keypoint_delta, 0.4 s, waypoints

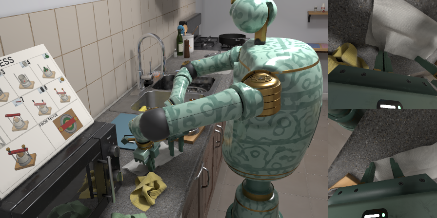R 29 707 1193, 1 100 -3, -76 -1 -65, 42. L -74 701 1062, 12 97 19, 53 -23 82, 2. Base. Camera 726, -1 39 92, 100 4 0

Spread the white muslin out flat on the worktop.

R500507500 L500500500498501496502499504 B500500500
